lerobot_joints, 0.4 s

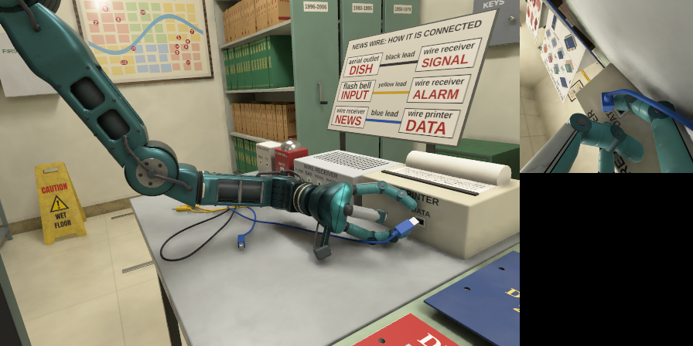R joints 12 20 58 -98 -74 -8, 574 -296 51, 66 -72 -19, 65 68 -33, 37, tips 0 30 106, 15 9 152, -28 16 154. Torso joints 638. Base. Camera 140 -635 298, 43 86 -27, 88 -47 -8
{"j1.pos": 11.9, "j2.pos": 19.6, "j3.pos": 57.6, "j4.pos": -97.7, "j5.pos": -74.2, "j6.pos": -7.7, "grip.pos": 25, "thumb_x.pos": 0.0, "thumb_y.pos": 29.7, "thumb_z.pos": 106.4, "index_x.pos": 15.3, "index_y.pos": 8.9, "index_z.pos": 151.6, "middle_x.pos": -28.4, "middle_y.pos": 16.4, "middle_z.pos": 154.4, "t1.pos": 638.4, "forward.pos": 0.0, "left.pos": 0.0, "turn_left.pos": 0.0}

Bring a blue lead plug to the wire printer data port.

{"j1.pos": 12.1, "j2.pos": 18.7, "j3.pos": 69.8, "j4.pos": -75.7, "j5.pos": -78.8, "j6.pos": -14.7, "grip.pos": 22, "thumb_x.pos": 0.0, "thumb_y.pos": 29.7, "thumb_z.pos": 106.4, "index_x.pos": 20.5, "index_y.pos": 11.7, "index_z.pos": 154.9, "middle_x.pos": -18.3, "middle_y.pos": 10.3, "middle_z.pos": 151.4, "t1.pos": 638.4, "forward.pos": 0.0, "left.pos": 0.0, "turn_left.pos": 0.0}
